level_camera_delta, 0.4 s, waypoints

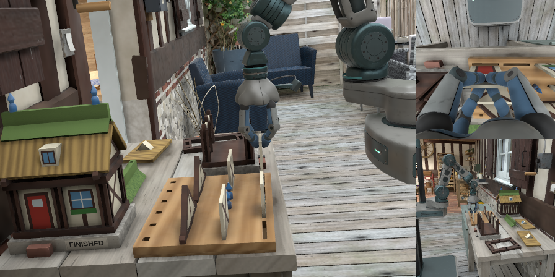R 100 331 1192, 0 100 -1, -77 -1 -64, 10, tips 0 -15 156, 14 0 156, 0 14 156, -14 0 156. Base. Camera 460, -2 25 97, 100 10 0

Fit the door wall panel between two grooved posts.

R495405547501499500490t500511494i481500489m500482489r517500490 B500500500
